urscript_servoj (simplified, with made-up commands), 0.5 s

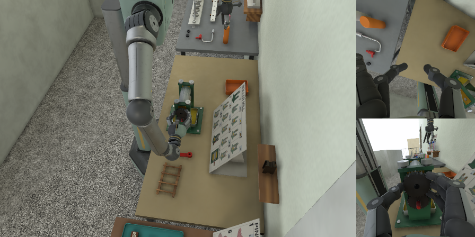R joints 23 71 -104 84 25 76 124, 212 -272 197, 2 100 0, 100 -2 -1, 52, tips 0 -33 144, 23 29 146, 0 37 147, -23 29 146. L joints 116 71 -129 125 -74 -1 -111, 391 365 325, 0 -1 -100, 32 -95 0, 34, tips 0 27 145, 23 -103 129, 0 -25 147, -23 -101 131. Torso joints 916. Base. Camera 388 -1138 1277, -13 61 -78, 99 16 -5
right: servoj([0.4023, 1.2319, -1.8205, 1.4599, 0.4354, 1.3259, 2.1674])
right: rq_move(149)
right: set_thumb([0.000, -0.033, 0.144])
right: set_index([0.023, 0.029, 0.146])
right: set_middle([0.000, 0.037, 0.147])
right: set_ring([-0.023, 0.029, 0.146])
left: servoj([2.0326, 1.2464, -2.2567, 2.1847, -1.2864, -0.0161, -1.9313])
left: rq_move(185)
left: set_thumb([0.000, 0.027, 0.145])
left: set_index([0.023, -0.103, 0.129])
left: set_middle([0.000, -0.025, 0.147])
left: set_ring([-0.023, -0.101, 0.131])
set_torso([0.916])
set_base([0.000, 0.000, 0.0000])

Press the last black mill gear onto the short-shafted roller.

right: servoj([0.4674, 1.2136, -1.9238, 1.4780, 0.5258, 1.2855, 2.2194])
right: rq_move(180)
right: set_thumb([0.000, -0.004, 0.135])
right: set_index([0.023, 0.017, 0.144])
right: set_middle([0.000, 0.012, 0.141])
right: set_ring([-0.023, 0.016, 0.143])
left: set_thumb([0.000, 0.028, 0.144])
left: set_ring([-0.023, -0.103, 0.129])
